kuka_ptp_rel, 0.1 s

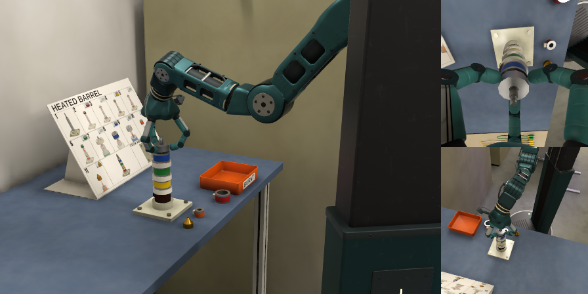R joints -58 32 77 -22 -76 -147, 393 423 173, -1 0 -100, -92 -40 1, 42, tips 0 -30 136, 26 15 137, -25 15 136. Torso joints 840. Base. Camera -1011 436 652, 94 -11 -32, -12 -99 0

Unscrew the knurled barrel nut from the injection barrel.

PTP_REL {A1 -0.70, A2 2.47, A3 -4.66, A4 -4.15, A5 -5.00, A6 11.31}
GRIP(43.2)
